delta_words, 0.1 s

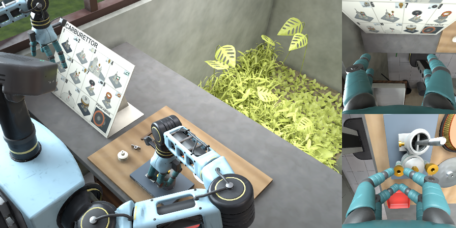R 20 950 703, 0 100 0, 73 0 69, 16, tips 19 -16 130, 19 16 131, -19 6 127, -19 -6 127. L -393 779 1077, 0 100 0, 73 0 -69, 112, tips 19 66 131, 19 -66 131, -19 -66 131, -19 66 131. Base. Camera 1054, 3 69 72, 100 -4 0

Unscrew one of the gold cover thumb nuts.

R right 5 up 1 away 7 ccw 26 close 14t500503499i500495498m500498499r500502499 L right 0 tipaway 0 B500500500
